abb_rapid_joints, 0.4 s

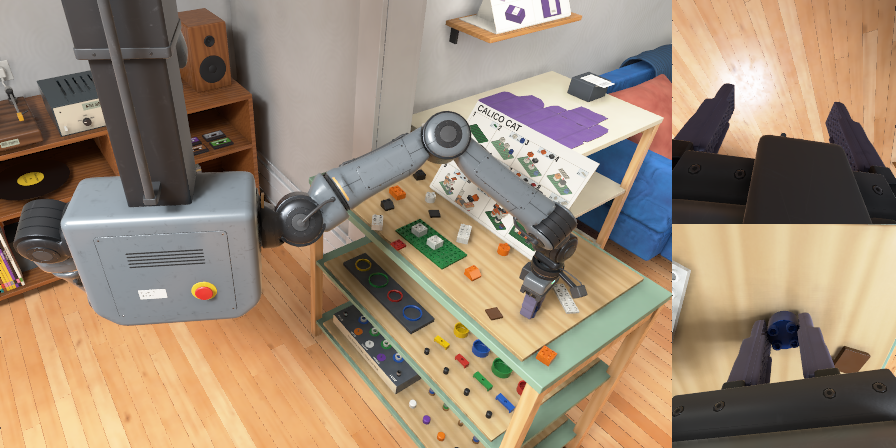R joints 150 58 78 80 51 34 77, -12 -797 811, 0 0 -100, -63 78 0, 30. L joints 19 -3 -8 82 0 -101 8, 535 176 602, 0 0 -100, 0 -100 0, 94. Torso joints 240. Base. Camera -819 -205 1755, 77 -11 -62, -12 -99 2
T_ROB_R: MoveAbsJ [150.1,58.3,78.1,80.1,50.6,33.9,77.0], vmax, fine, tool0;
T_ROB_R: g_MoveTo 29.6;
T_ROB_L: MoveAbsJ [18.7,-2.6,-7.8,82.2,0.3,-101.0,7.9], vmax, fine, tool0;
T_ROB_L: g_MoveTo 94.0;
Set_torso [240.2];
Set_base [0.0,0.0,0.0];

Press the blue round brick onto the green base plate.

T_ROB_R: MoveAbsJ [147.0,48.2,81.3,89.4,50.4,34.4,79.7], vmax, fine, tool0;
T_ROB_R: g_MoveTo 19.3;
T_ROB_L: MoveAbsJ [18.8,-2.6,-7.7,82.1,0.3,-101.0,7.8], vmax, fine, tool0;
